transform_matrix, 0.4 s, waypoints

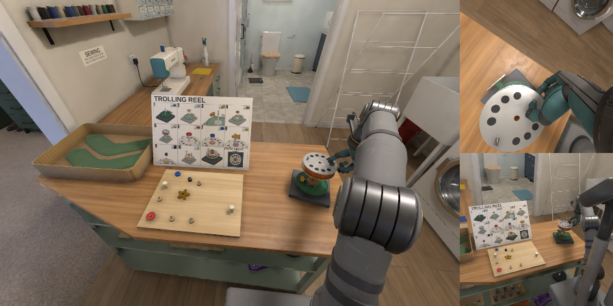R 491 -137 133, 18 60 -78, -19 -76 -63, 6, tips 14 25 91, 15 48 91, 6 38 53. Base. Camera 25 166 567, 76 7 -64, 9 -100 0
matrix: 0.967 -0.187 0.176 0.491 -0.256 -0.757 0.602 -0.137 0.021 -0.626 -0.779 0.133; gripper: 0.006; thumb: 0.014 0.025 0.091; index: 0.015 0.048 0.091; middle: 0.006 0.038 0.053
base: 0.000 0.000 0.000

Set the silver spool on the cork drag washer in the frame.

matrix: 0.967 -0.184 0.177 0.492 -0.254 -0.756 0.604 -0.137 0.023 -0.629 -0.777 0.126; gripper: 0.000; thumb: 0.014 0.033 0.086; index: 0.017 0.040 0.087; middle: 0.006 0.038 0.052
base: 0.000 0.000 -0.001
